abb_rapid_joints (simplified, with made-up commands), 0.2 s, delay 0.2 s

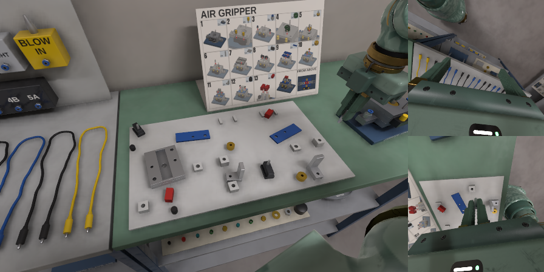R joints 71 109 -59 122 133 -105 -36, 305 -494 1002, 2 1 -100, -100 10 -2, 7. L joints 37 146 -23 131 162 -86 32, 268 411 1123, 0 0 -100, 0 100 0, 110. Torso joints 285. Base. Head -29 49. Camera 156 -37 1317, 58 -32 -75, -48 -88 0
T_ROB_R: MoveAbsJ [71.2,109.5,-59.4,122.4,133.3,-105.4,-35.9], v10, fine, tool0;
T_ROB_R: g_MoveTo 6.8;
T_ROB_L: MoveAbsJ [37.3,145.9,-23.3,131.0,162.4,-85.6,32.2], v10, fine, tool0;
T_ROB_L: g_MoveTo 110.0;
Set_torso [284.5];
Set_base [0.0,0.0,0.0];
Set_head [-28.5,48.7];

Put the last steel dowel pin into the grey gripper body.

T_ROB_R: MoveAbsJ [72.0,112.3,-62.5,104.7,134.3,-106.9,-54.9], v400, fine, tool0;
T_ROB_R: g_MoveTo 0.0;
T_ROB_L: MoveAbsJ [37.3,145.9,-23.2,131.0,162.4,-85.6,32.2], v10, fine, tool0;
Set_base [0.1,0.2,0.0];
